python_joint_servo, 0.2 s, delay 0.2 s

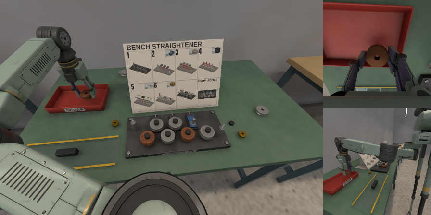R joints -70 101 83 79 81 98 -10, 737 286 71, 0 0 -100, -1 -100 0, 53. Torso joints 619. Base. Head -7 49. Camera 234 -9 496, 66 -8 -75, -12 -99 0
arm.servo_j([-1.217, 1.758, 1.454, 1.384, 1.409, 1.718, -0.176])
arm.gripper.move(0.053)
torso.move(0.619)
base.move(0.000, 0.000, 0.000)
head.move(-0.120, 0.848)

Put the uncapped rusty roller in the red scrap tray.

arm.servo_j([-1.226, 1.718, 1.487, 1.415, 1.439, 1.676, -0.189])
arm.gripper.move(0.042)
